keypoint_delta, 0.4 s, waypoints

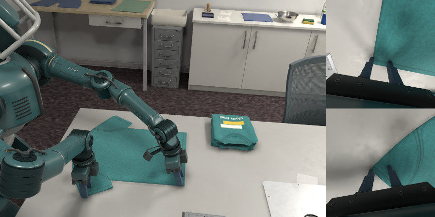R -232 815 817, 0 100 0, 8 0 100, 36. L 87 812 881, 28 96 -2, 9 0 100, 36. Base. Camera 1559, 2 51 86, 100 -3 0

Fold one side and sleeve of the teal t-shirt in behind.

R500502504502500515499499487 L502502504497500487500500514 B500500500
